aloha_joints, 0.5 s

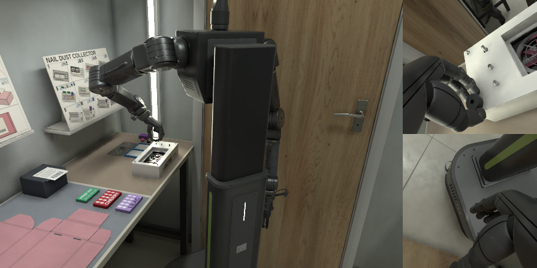R joints 2 22 -119 38 -30 -18 26, 0 -291 511, 29 -49 -82, -41 71 -57, 81, tips 13 -10 103, 18 89 104, 3 90 105, -11 90 102, -24 88 86. L joints 65 36 -104 80 116 -52 -92, 430 114 836, 1 1 -100, 47 88 1, 18, tips 14 -25 104, 21 -54 105, 4 -56 105, -8 -35 47, -18 -35 43. Torso joints 828. Base. Camera -882 587 1400, 81 -46 -36, -48 -88 2
[1.143, 0.623, -1.824, 1.394, 2.032, -0.904, -1.609, 0.22, 0.014, -0.025, 0.104, 0.021, -0.054, 0.105, 0.004, -0.056, 0.105, -0.008, -0.035, 0.047, -0.018, -0.035, 0.043, 0.034, 0.385, -2.075, 0.667, -0.529, -0.311, 0.452, 1.00, 0.013, -0.010, 0.103, 0.018, 0.089, 0.104, 0.003, 0.090, 0.105, -0.011, 0.090, 0.102, -0.024, 0.088, 0.086, 0.828, 0.000, 0.000, 0.000]

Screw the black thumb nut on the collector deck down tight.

[1.272, 0.756, -2.106, 1.726, 1.276, -0.258, -0.140, 0.26, 0.014, -0.023, 0.104, 0.020, -0.056, 0.105, 0.004, -0.057, 0.105, -0.008, -0.035, 0.047, -0.018, -0.035, 0.044, 0.036, 0.388, -2.079, 0.674, -0.522, -0.314, 0.447, 1.00, 0.013, -0.010, 0.103, 0.018, 0.089, 0.104, 0.003, 0.090, 0.105, -0.011, 0.090, 0.102, -0.024, 0.088, 0.086, 0.828, 0.000, 0.000, 0.000]
